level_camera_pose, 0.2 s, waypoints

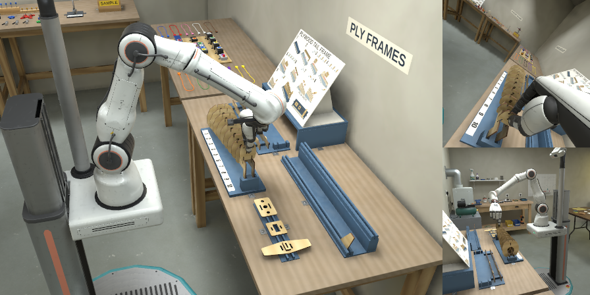R 95 865 1284, 0 99 10, -17 -10 98, 0, tips 22 56 176, 24 75 178, 9 64 89, -14 61 80, -31 59 72. Base. Camera 1051, 0 56 83, 100 0 0
R524716571500599510483490598000t500500500i500500500m500500500r500500500l500500500 B500500500

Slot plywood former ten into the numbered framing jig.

R524719571500599510483490598000t502513496i502486495l501500500
